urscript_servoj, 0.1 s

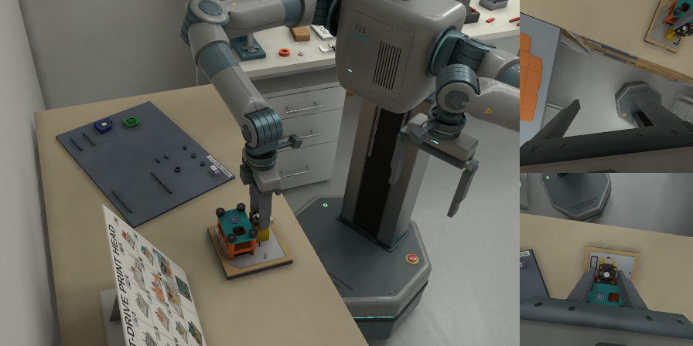R joints 100 7 -107 83 -77 76 101, 620 44 90, -2 1 -100, 47 88 0, 52. L joints 109 66 -87 125 108 -102 61, 454 347 250, 0 0 -100, 0 -100 0, 128. Torso joints 645. Base. Camera 1342 647 1043, -58 -49 -66, -67 74 4
servoj([1.7500, 0.1285, -1.8709, 1.4537, -1.3367, 1.3179, 1.7614]) # right
rq_move(152) # right
servoj([1.9097, 1.1461, -1.5216, 2.1737, 1.8925, -1.7829, 1.0668]) # left
rq_move(0) # left
set_torso([0.645])
set_base([0.000, 0.000, 0.0000])

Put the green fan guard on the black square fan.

servoj([1.7525, 0.1283, -1.8680, 1.4498, -1.3326, 1.3224, 1.7574]) # right
set_base([0.000, 0.000, -0.0002])
